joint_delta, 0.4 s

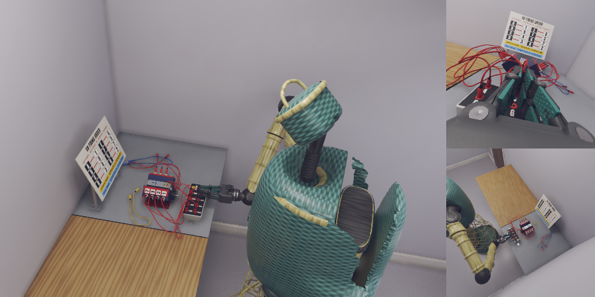R joints 65 73 45 125 -76 73 136, 504 -333 112, 97 25 -2, 25 -97 -1, 9. Torso joints 821. Base. Camera 56 934 1534, 21 -73 -65, -94 -34 8

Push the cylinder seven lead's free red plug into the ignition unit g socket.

R480461506466520544505496 B500500500
